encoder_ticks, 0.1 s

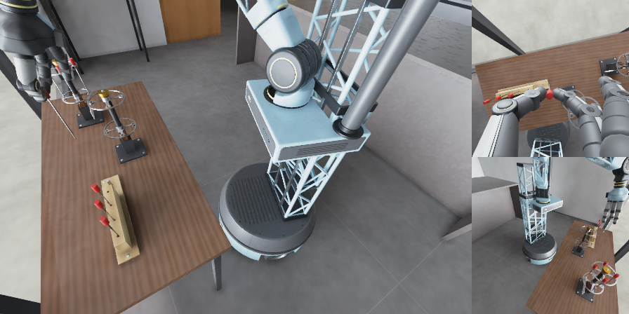R joints 51 44 83 104 122 -62 -45, 748 44 1114, 30 2 -95, 4 -100 -1, 8, tips 0 -18 175, 30 98 176, 0 13 177, -30 94 176. Torso joints 472. Base. Camera 396 605 1422, -18 -64 -75, -98 21 5
2633,2547,2987,3228,3438,1344,1539,8,0,-18,175,30,98,176,0,13,177,-30,94,176,472,0,0,2048

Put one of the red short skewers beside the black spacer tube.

2648,2517,2972,3185,3465,1307,1599,0,0,-10,172,30,98,175,0,0,172,-30,94,176,472,0,0,2048
